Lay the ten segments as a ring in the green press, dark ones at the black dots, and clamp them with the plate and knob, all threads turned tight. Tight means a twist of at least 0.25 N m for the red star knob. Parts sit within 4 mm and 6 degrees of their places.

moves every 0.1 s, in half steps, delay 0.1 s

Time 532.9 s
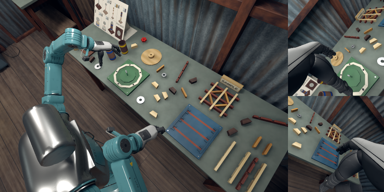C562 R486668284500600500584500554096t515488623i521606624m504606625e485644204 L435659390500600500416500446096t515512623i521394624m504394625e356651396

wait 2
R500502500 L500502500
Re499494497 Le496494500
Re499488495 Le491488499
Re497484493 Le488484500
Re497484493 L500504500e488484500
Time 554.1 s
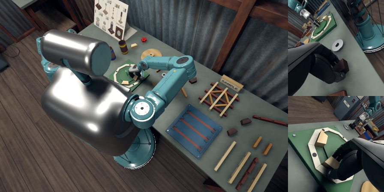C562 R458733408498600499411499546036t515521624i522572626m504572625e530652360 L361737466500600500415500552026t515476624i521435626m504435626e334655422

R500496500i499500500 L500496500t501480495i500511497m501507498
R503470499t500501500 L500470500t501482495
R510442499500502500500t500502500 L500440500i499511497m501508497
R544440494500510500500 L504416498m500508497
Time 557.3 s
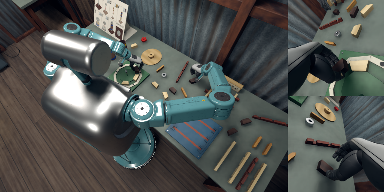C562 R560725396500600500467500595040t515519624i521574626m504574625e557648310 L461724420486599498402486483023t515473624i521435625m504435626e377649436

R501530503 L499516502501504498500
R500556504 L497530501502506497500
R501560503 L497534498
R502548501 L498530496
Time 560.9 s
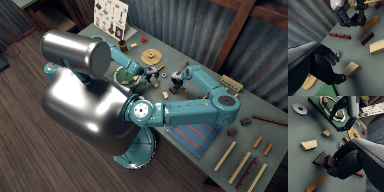C562 R530721379513599494433513573023t515527624i521564626m504565625e558642303 L492724393499600500422499438040t515481625i521426625m504426626e414667422

R500500500499500502500
hold
hold
L502532501
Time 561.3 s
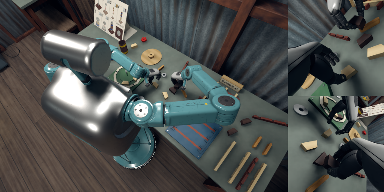C562 R530721379512599494433513573023t515527624i521564626m504565625e558643303 L493725393500600500422500437040t515481625i521426625m504426626e415668421

L502560501
L500562500e498528487
L500546500e499518490
L500526500e499512495
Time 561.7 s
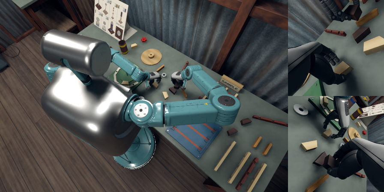C562 R530721379512599494433513573023t515527624i521564626m504565625e558643303 L493735393500600500422500437040t515481625i521426625m504426626e415672419

Le498506499
hold
hold
Lt500496500i500503500m500504500
Lt500494500i500505500m500506500
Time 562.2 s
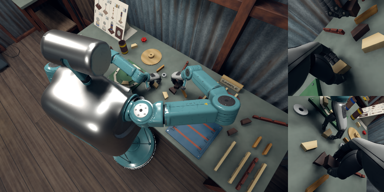C562 R530721379512599494433513573023t515527624i521564626m504565625e558643303 L493738393500600500422500437040t515481625i521426625m504426626e415674419

Lt500494500i500505500m500506500
Lt500494500i500505500m500506500
Lt500494500i500505500m500506500
Lt500494499i500505500m500506499
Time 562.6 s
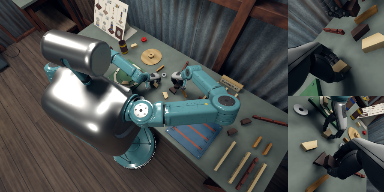C562 R530721379512599494433513573023t515527624i521564626m504565625e558643303 L493737393500600500422500437028t515475625i521431626m504432626e415674419

Lt500498499i500501500m500502499
Lt500491497i500505498m500503498
Lt501484495i500509497m500505497
Lt501479494i499512496m501507497
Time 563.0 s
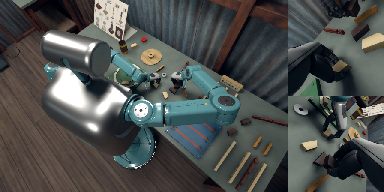C562 R530721379512599494433513573023t515527624i521564626m504565625e558643303 L493737393500600500422500437024t515473624i521434625m504434626e415674419

L500496500i499511497
L500470500t501481495
Rm501493497 L499440502
L493414503500502500500e498452522
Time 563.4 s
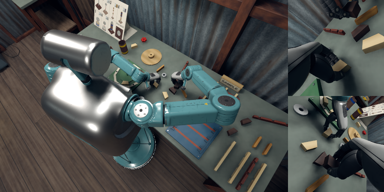C562 R530721379512599494433513573023t515527624i521564626m504565625e558643303 L493735393500600500422500437023t515472624i521434625m504434625e415673419

R496496502 L483400509500504500500e489442530
R480478509500498500500 L458412524500512500500e455446543
R462454517500496500500 L431436537498520499500e417456553
R445432525498494499500 L412462549497526498500e384468553
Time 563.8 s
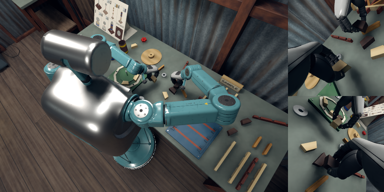C562 R528719380512599494432513572023t515527624i521564626m504565625e558642303 L489716395500600500420500441023t515472624i521434625m504434625e410662426

R433422530497494501500 L402482553497528498500e366476543
R421426534499494502500 L400494554496528500500e356478530
R414436537499492502500e486460566 L400496554496528500500e352474513
R408450540499490502500e480462579 L401498555497528498500e351470499
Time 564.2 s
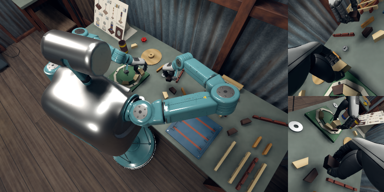C562 R515704386512599494429513569023t515527624i521564626m504565625e557635311 L469711406502600498409501458023t515472624i521434625m505434625e383656435

R401466543499490502500e473470587 L401500555497528498500
R398480546499490502500e465476593 L400502554497528498500
R396490545499490502500e456480595 L400500554497528498500
R396496545499492502500e451488592 L399500556497528498500
